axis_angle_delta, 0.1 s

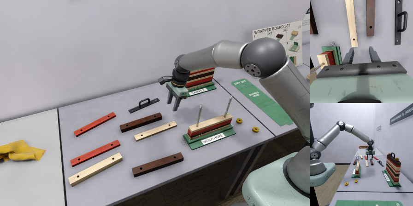R 554 281 110, -1 19 -98, 100 5 0, 46. Camera -69 631 777, 68 -28 -68, -39 -92 -1

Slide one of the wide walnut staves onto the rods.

position: 1.3 4.9 -0.1; rotation: -0.99 -0.01 -0.14 3.7
